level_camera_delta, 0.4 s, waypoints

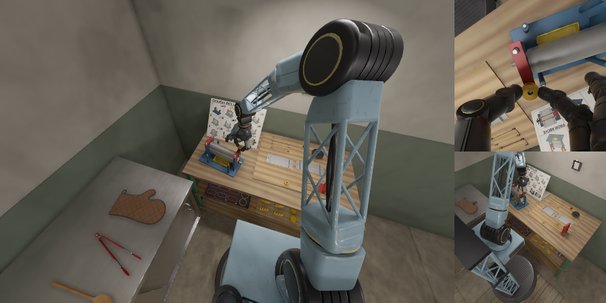R 90 718 606, -1 100 1, -63 -1 77, 22, tips 0 -24 176, 30 94 177, 0 22 178, -30 95 176. Base. Head 17 52. Camera 1775, 1 79 62, 100 -1 0

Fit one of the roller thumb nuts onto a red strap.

R501503498500596500485t500510497i500500500m500486496r500500500 B500500500 E499500
